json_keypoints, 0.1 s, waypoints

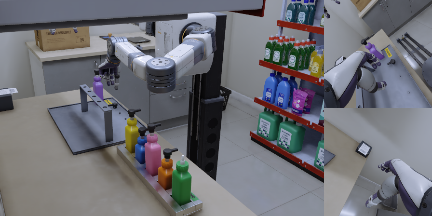R 492 -434 325, 0 0 -100, 100 0 0, 96, tips 15 -12 123, 21 106 124, 4 106 125, -13 107 122, -28 104 102. L 377 -3 157, 0 0 -100, -9 100 0, 48, tips 15 -15 124, 24 -78 125, 6 -78 125, -10 -40 66, -21 -40 59. Base. Camera 792 1346 640, -40 -83 -39, -90 43 1
{"right": {"points": [492.0, -434.2, 445.3, 433.9, -434.2, 325.4, 549.9, -434.3, 325.3], "thumb": [15.0, -12.0, 123.1], "index": [21.1, 105.6, 124.2], "middle": [4.0, 106.3, 125.3], "ring": [-12.5, 106.7, 121.6], "little": [-28.1, 104.4, 102.2]}, "left": {"points": [376.7, -3.5, 276.6, 373.6, 30.9, 156.7, 379.4, -36.9, 156.4], "thumb": [15.3, -15.2, 124.4], "index": [23.7, -78.3, 125.2], "middle": [5.9, -78.0, 125.1], "ring": [-10.2, -40.2, 65.8], "little": [-21.3, -39.5, 59.2]}, "base": [0.0, 0.0, 0.000]}

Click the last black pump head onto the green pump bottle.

{"right": {"points": [491.7, -434.3, 444.9, 433.6, -434.2, 324.9, 549.6, -434.2, 324.9], "thumb": [14.9, -12.0, 123.1]}, "left": {"points": [358.9, -55.2, 261.6, 356.3, -21.6, 141.5, 361.9, -89.4, 141.6], "thumb": [15.2, -14.7, 124.5], "index": [23.8, -78.3, 125.1], "middle": [5.9, -78.6, 125.1], "ring": [-10.2, -40.2, 65.3], "little": [-21.0, -39.6, 59.3]}, "base": [0.1, -0.4, 0.000]}
